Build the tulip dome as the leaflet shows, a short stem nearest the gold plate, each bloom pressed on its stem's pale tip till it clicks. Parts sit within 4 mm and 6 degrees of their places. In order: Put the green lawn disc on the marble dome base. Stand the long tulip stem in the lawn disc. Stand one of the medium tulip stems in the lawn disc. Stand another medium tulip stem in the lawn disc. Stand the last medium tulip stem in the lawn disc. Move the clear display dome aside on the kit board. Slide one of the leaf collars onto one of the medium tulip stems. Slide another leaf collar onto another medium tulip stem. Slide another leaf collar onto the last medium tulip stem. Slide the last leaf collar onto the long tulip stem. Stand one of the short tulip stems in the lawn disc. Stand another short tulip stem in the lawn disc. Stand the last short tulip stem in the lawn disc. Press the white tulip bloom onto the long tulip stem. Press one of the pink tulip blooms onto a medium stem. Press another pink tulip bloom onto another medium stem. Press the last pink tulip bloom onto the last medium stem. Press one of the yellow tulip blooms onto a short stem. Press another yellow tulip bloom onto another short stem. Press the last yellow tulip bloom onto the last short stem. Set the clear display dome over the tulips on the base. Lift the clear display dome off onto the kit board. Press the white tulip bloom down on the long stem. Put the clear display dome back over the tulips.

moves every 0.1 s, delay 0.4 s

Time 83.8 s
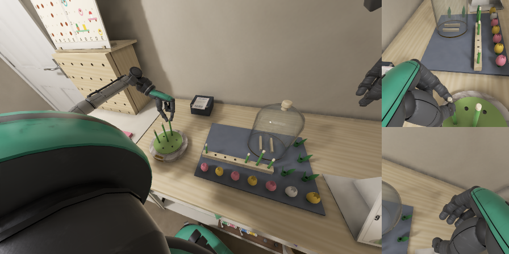C544 R592547314500600501566499575030t515524625i521569626m504570625r488570622l472572609e605533222 L465592358507588453401500485000t516463624i516446625m506455563r490457556l478459551e399553306 E542538

L496502498501500496500
L495502498501500496500
L496503499501500497500
L497505500500500498500
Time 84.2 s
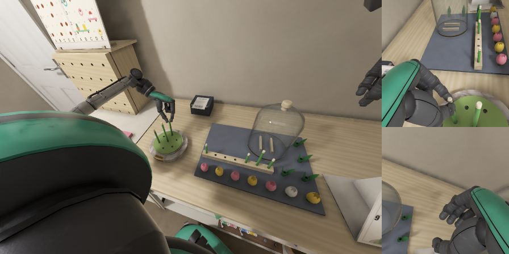C544 R592547314500600501566499575030t515524625i521569626m504570625r488570622l472572609e605533222 L465594358508588454401502485000t516463624i516446625m506455563r490457556l478459551e399554305 E542538

L499505500
L500505500
L500505500
L500505500
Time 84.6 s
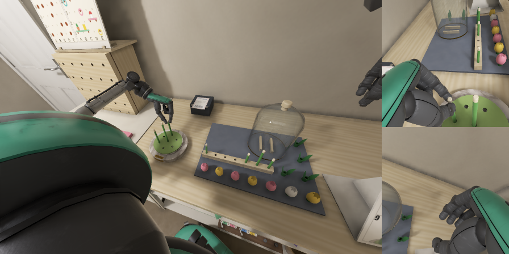C544 R592547314500600501566499575030t515524625i521569626m504570625r488570622l472572609e605533223 L463595358513588455401506485000t515463624i516446625m506455563r490457556l478459551e399557303 E542538

L500504500
hold
hold
hold
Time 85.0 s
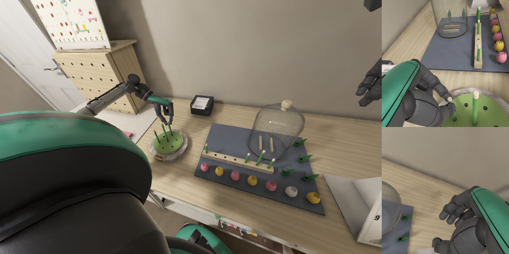C544 R592547314500600501566499575030t515524625i521569626m504570625r488570622l472572609e605533223 L463597358513588455401507485000t515463624i516446625m506455563r490457556l478459551e399557303 E542538

Lt500493498i502508497
L500501499t501500500i500501500
Lt500501500i500499500
Lt500501500i500498500
Lt499502500i499498500
Lt499502500i499497500
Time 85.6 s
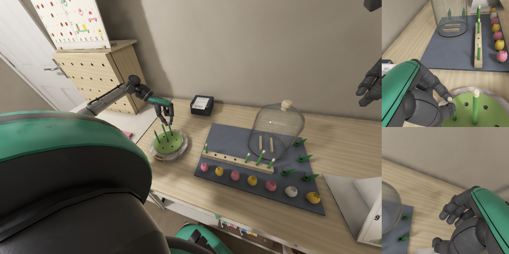C544 R592547314500600501566499575030t515524625i521569626m504570625r488570622l472572609e605533223 L463598358513588455401507485000t515463624i516445625m506455563r490457556l478459551e399557303 E542538

Lt499503500i499497500
L499499502t500502500i500496500m500500502r500501502l500501502
L496495507t500501500m500503504r500503503l500501504
L493489512m500501507r500501505l500501503
